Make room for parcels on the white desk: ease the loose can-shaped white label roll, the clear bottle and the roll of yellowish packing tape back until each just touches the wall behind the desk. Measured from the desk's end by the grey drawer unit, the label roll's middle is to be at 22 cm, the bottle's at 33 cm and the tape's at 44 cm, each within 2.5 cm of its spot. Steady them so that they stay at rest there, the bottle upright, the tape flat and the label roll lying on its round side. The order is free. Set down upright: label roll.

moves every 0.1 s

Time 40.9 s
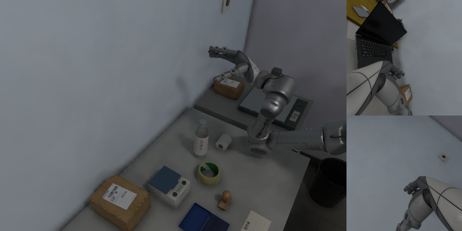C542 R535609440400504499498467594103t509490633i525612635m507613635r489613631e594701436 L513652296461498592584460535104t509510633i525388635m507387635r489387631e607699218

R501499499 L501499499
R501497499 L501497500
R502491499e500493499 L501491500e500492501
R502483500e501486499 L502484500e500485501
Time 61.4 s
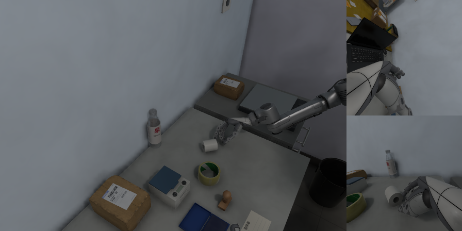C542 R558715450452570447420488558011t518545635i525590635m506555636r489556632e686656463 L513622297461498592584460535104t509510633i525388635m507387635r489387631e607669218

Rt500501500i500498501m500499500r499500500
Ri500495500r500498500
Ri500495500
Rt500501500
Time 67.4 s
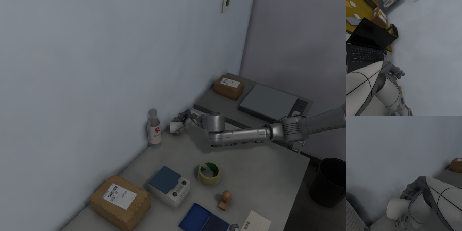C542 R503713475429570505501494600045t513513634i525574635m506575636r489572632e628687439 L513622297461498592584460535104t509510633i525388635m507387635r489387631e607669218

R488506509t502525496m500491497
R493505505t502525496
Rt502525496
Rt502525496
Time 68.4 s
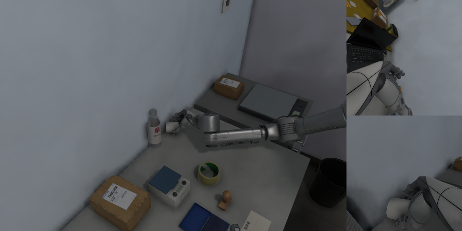C542 R500715477429570506502494600045t512513634i525574635m506575636r489572632e623687438 L513622297461498592584460535104t509510633i525388635m507387635r489387631e607669218

R496498503t502525496
R496498503t502525496
R501498499t502526497i498490498
Rt502527496i499492498m500494498
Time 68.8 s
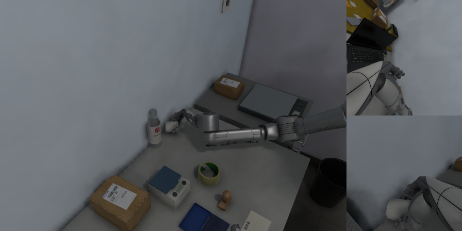C542 R500715477429570506502494600045t512512634i525573635m506574635r489571631e622686438 L513622296461498592584460535104t509510633i525388635m507387635r489387631e607669218

Rt502526497i499491498r500497499
R501498499t502526496i499490497m500492497
Rt502526496
Rt502526496
Rt502526497m500492498
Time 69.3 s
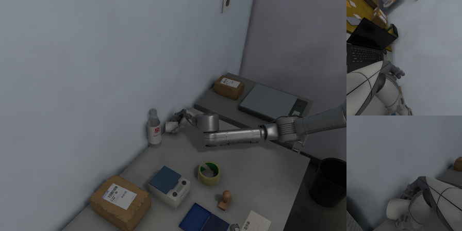C542 R500715477429570506502494600045t512513634i525574635m506574635r489571631e622686438 L513622297461498592584460535104t509510633i525388635m507387635r489387631e607669218

R501499500t502526497
Rt502526496
R501499500t502526496i499490498
Rt502526496
Rt502526496
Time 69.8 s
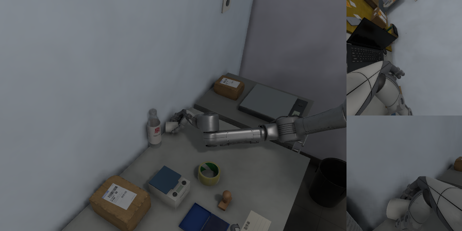C542 R500715478429570506502494600045t512513634i525574635m507575635r489571631e622686438 L513622297461498592584460535104t509510633i525388635m507387635r489387631e607669218

Rt502526496
Rt501516499i499494499m500495499r500498499
Rt500503500i500499500m500499500r500499500
Rt500499500i500501500m500501500r500501500
hold
Rt500500499i500501500m500501500r500501500
Ri500501500m500501500r500501500
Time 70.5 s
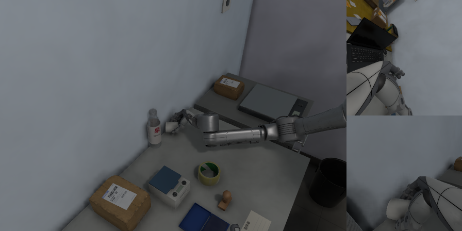C542 R500715478429570506502494600049t512510634i525575636m507576635r489572632e622686438 L513622297461498592584460535104t509510633i525388635m507387635r489387631e607669218

Rt499497500i500504500m500504500r500504500
Rt499495500i500511500m500510500r500511500
Rt499493500i500515500m500514500r500513500
Rt500497500r500514500
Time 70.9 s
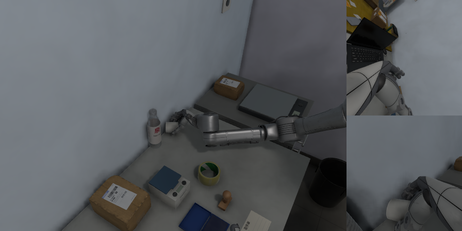C542 R500715478429570506502494600067t511504634i525588636m507588636r489584632e622686438 L513622297461498592584460535104t509510633i525388635m507387635r489387631e607669218

Rt500501500r500510500
Rt501503500
Rt501504500i500502500
Rt501504500
Ri500502500
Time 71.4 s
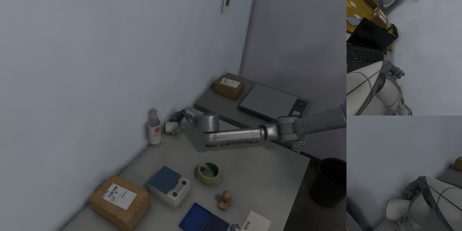C542 R500715478429570506502494600066t512508634i525590636m507591635r489592632e622686438 L513622297461498592584460535104t509510633i525388635m507387635r489387631e607669218

Ri501503500
hold
hold
R501498496
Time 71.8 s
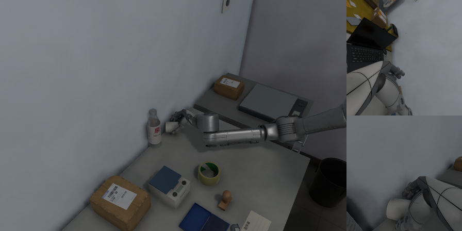C542 R500715477429570506502494600065t512509634i525590636m507591635r489592632e622687438 L513622297461498592584460535104t509510633i525388635m507387635r489387631e607669218

R501498493
hold
Ri500499500
Rt500501500
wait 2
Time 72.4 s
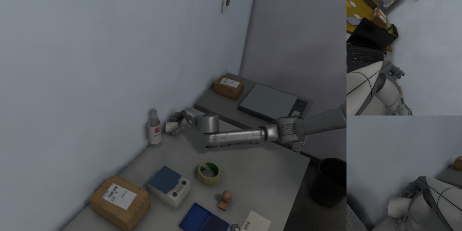C542 R500715476429570506502494600065t512510634i525592636m507591635r489592632e622687437 L513622297461498592584460535104t509510633i525388635m507387635r489387631e607669218

hold
R501498499
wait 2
R507490499
R514480499
R523471497500499499500
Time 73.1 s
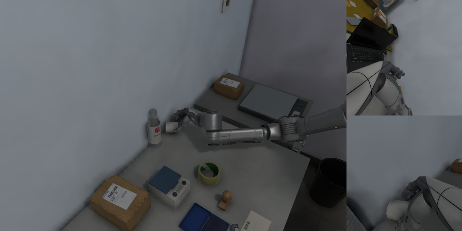C542 R502711476429570506502494600065t512510634i525592636m507591635r489592632e625687439 L513622297461498592584460535104t509510633i525388635m507387635r489387631e607669218

R529467492500497499500t500499500i499501500m500502500r500501500e524495516
R531473479500493497500t499495500i499504500m500505500r500505500e527496515
R529484465500490495500t499492500i500508500m500509500r500508500e526498511
R527492457501488495500t498490500i500510500m500510500r500510500e524499508
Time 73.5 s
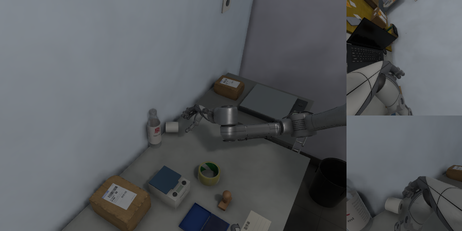C542 R515701464433574498491494599077t511504634i525598636m507598636r489598632e637686444 L514622297461498592584460535104t509510633i525388635m507387635r489387631e607669218

R526496454501486494500t498489500i500511500m500511500r500511500e522499507
R526497454500486494500t498489500i500510500m500511500r500511500e519498506
R525497454500486494500t499491499i500508499m500510499r500510499e517497505
R525497454500486494500i500505499m500506500e514497505
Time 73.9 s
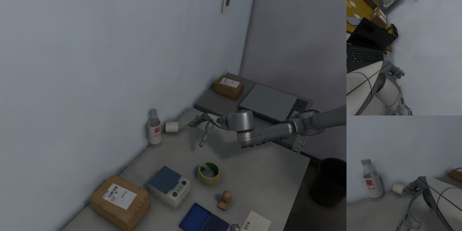C542 R526700444440579487471494596103t509491633i525610635m507611635r489612631e646685446 L513622297461498592584460535104t509510633i525388635m507387635r489387631e607669218

R525498454500486494500e511497505
R526498453500485493500e509497505
R525497453500485493500e506497504
R524497455500486494500e503497503
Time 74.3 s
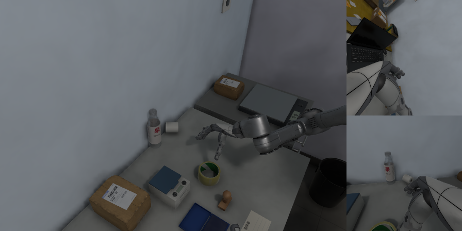C542 R535699427450584477454497589103t509490633i525613635m507613636r489613631e650684447 L513622297461498592584460535104t509510633i525388635m507387635r489387631e607669218

R523498458500487495500e500498502
R518498467500490496500e498499501
R512498478500493497500
R506499488500496498500
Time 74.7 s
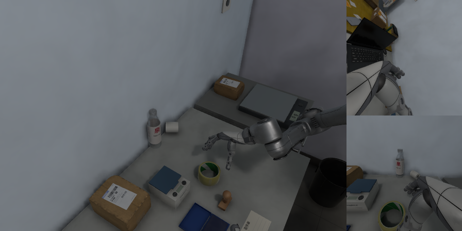C542 R542698412459587471442500581103t509490633i525613635m507613636r489613631e651684448 L513622296461498592584460535104t509510633i525388635m507387635r489387631e607669218

hold
hold
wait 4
R501500500
hold
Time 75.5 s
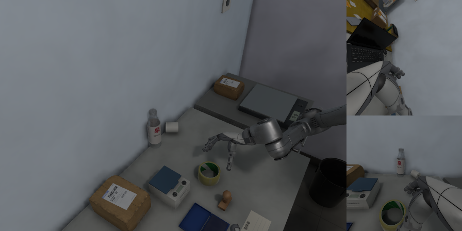C542 R542699412460587471441500581103t509490633i525613635m507613636r489613631e651684448 L513622296461498592584460535104t509510633i525388635m507387635r489387631e607669218

hold
hold
R497509496
R493519493t501505501i500496501m500498500r500497500
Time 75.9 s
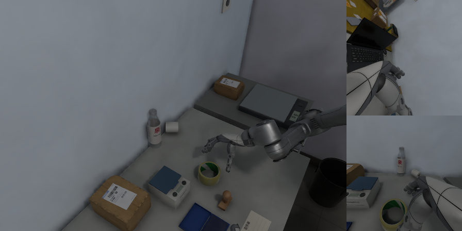C542 R541702411460587470441500581103t509490633i525612635m507613636r489613631e651685447 L513622297461498592584460535104t509510633i525388635m507387635r489387631e607669218

R490526491t501508501i500493501m500495500r500494500
R490527491r500494500e495509489
R492523492t501505500i500496500m500496500r500494500e495507491
R494516494t501504500i500497500m500496500r500494500
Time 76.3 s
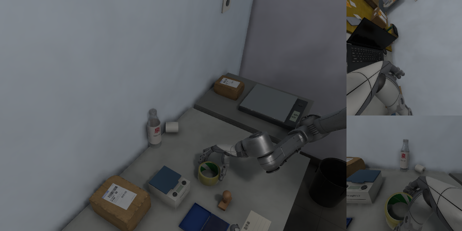C542 R537712407460587471441500581091t510499634i525605636m507607636r489606631e649688443 L513622296461498592584460535104t509510633i525388635m507387635r489387631e607669218

R497508497t501505500i500497500m500496500r500494500
Rt501505500i500497500m500496500r500494500
Rt501505500i500497500m500496500r500494500
Rt500499500i500502500m500495500r500494500
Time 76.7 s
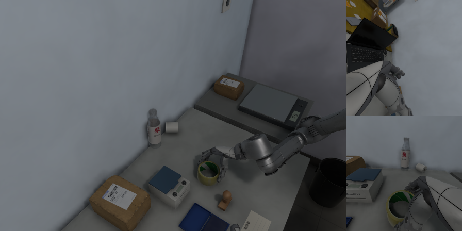C542 R536714407460587470441500581084t511502634i525602636m507603636r489598631e649689441 L513622296461498592584460535104t509510633i525388635m507387635r489387631e607669218

Rt500499500m500500499r500494500
Rt500508501i500497501m500499500r500501501
Rt501517501i500492501m500499500
Rt501521500i500489501m500495500
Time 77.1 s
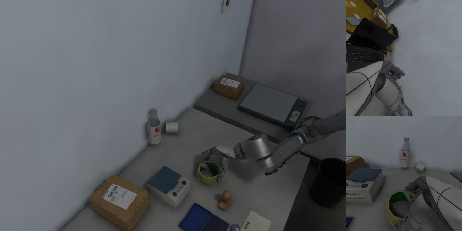C542 R536714407460587470441500581082t511504634i525603636m507603635r489598632e649689441 L513622296461498592584460535104t509510633i525388635m507387635r489387631e607669218

Rt501518500m500494500r500498500
Rt500517500i499489501m500493500r500498500
Rt500517500
Rt500517499
R501498500t500518499
R498492502500501500500t500518499
R493486505500503500500t500518500m500494500
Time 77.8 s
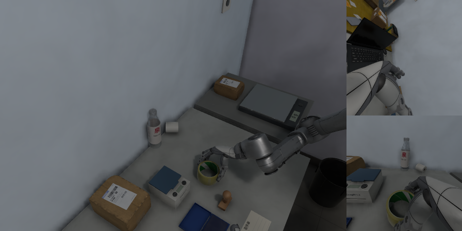C542 R536713407460587471441500581081t511504634i525602636m507602635r489597632e648689441 L513622296461498592584460535104t509510633i525388635m507387635r489387631e607669218

R488486510500507500500t500518500
R484489516500511500500t500518500
R483494521500515500500t500518500e479504490
R482497524501517500500t500518500e477504488
